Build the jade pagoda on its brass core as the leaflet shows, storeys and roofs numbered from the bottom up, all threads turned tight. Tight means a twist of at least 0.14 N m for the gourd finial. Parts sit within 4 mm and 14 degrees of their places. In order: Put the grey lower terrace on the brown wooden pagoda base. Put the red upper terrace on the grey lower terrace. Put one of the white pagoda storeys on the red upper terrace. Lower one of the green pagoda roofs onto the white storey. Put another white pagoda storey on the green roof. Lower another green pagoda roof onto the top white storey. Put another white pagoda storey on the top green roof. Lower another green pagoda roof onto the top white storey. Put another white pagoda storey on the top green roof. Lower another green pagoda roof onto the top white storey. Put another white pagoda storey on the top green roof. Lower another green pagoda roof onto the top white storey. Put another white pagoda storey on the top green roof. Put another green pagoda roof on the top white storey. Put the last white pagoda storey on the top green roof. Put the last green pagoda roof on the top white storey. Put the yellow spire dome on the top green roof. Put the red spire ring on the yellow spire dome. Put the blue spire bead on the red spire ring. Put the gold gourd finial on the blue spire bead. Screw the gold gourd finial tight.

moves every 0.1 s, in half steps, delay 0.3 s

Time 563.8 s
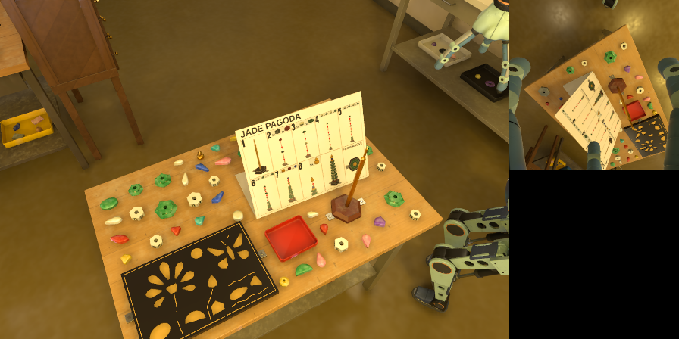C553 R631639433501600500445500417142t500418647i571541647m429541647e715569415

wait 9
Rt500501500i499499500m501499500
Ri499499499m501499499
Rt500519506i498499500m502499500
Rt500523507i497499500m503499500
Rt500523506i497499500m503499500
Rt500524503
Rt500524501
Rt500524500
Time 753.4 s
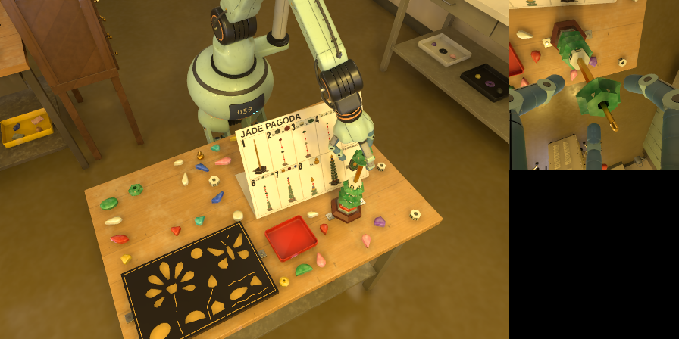C553 R568689407537593496592463486074t500455647i539522647m461522647e508587475

R503530501
R502524499
R500514500
R498506501
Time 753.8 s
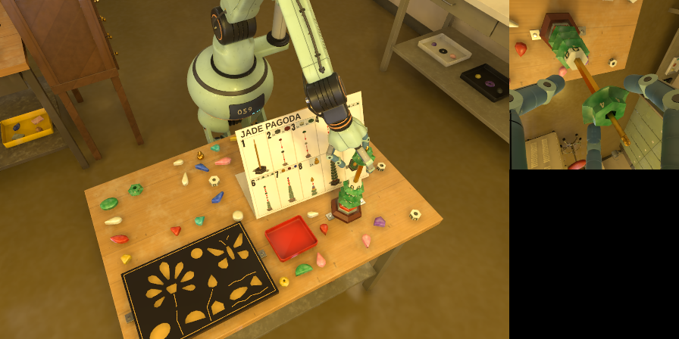C553 R568693406545589498589454496074t500455647i539522647m461522647e506589472

hold
hold
Rt500505495i495497494m506497494
Rt500510491i489494487m511494487
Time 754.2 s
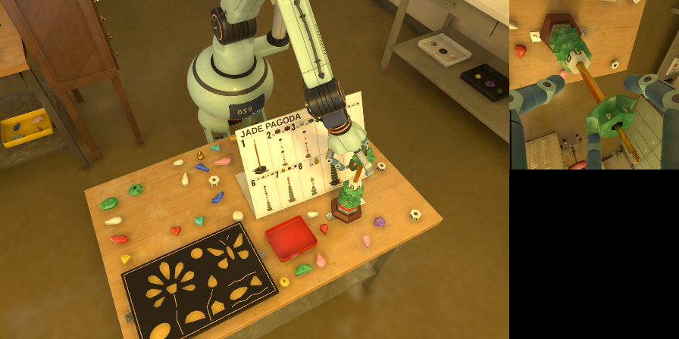C553 R568696406545589498589455496074t500455647i539522647m461522647e507590471

Rt500511488i491495489m509495489
Rt500507497i497498500m503499500
Rt500504499i495497500m505498500
Rt500504500i493496499m507496499
Ri492496496m508495496
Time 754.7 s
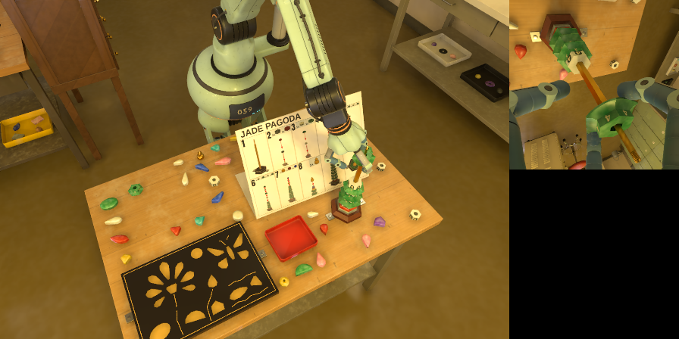C553 R568696406545589498589455496053t500465639i530517637m470517637e507590471

Rt500502498m505497497
Rt500502498i497499497m503498497
Rt500497497i506503497m495504497
Ri507504497m494504497
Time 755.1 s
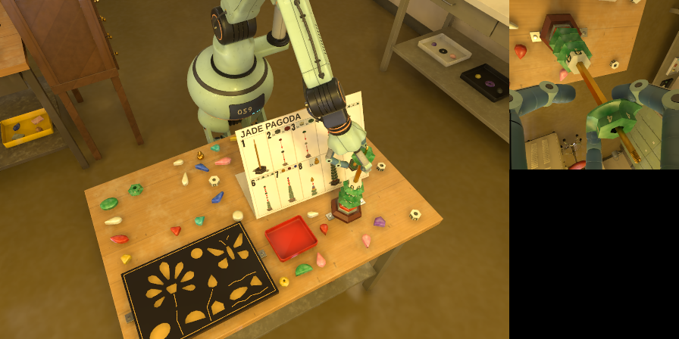C553 R568696406545589498589455496042t500470637i525514636m475514637e507590471

Ri507504498m493505497
Ri502502500m497502499
Ri500500501
Rm501499501
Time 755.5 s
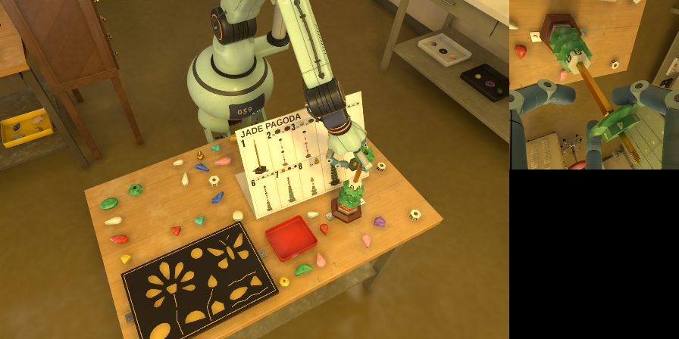C553 R568696406545589498589455496045t500469634i526515633m474515633e507590471

Rm502499501
hold
hold
R502500499500498500500m502500500
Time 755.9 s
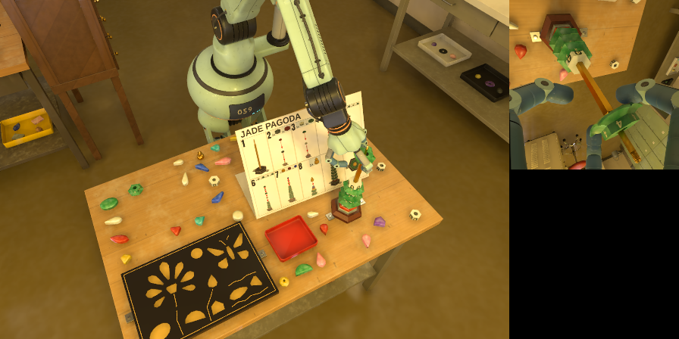C553 R568696406545589498589455496050t500468634i529516633m470517633e507590471

R501500497500484500500
R500500496500470500500m502500500
R499500494500464500500
R499500494500462500500
